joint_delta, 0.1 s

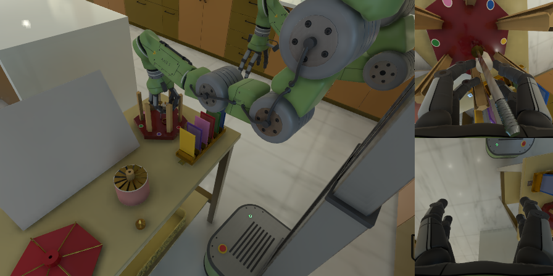R joints 10 -35 93 57 116 152 16, 434 -259 1009, 0 0 -100, 0 100 0, 126, tips 18 -74 147, 18 74 147, -18 74 147, -18 -74 147. L joints -3 8 60 28 56 -126 123, 556 125 918, -10 -19 -98, -26 -94 21, 26, tips 18 21 147, 18 -21 147, -18 -14 145, -18 14 145. Torso joints 778. Base. Camera -18 605 1480, 43 -58 -69, -74 -67 10

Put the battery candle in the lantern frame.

L500506451510466554461485t500497499i500505499m500498501r500502501 B500500500
